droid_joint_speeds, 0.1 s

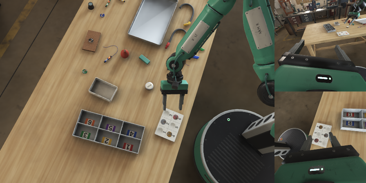R joints 27 125 -71 126 -2 31 -113, 332 -482 853, 48 54 -70, 75 -66 0, 61. L joints 22 46 -22 139 77 -46 151, 455 88 972, 38 -90 -21, -90 -31 -31, 110. Torso joints 516. Base. Camera 709 -393 1945, -27 -21 -94, -73 69 5

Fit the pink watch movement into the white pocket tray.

done
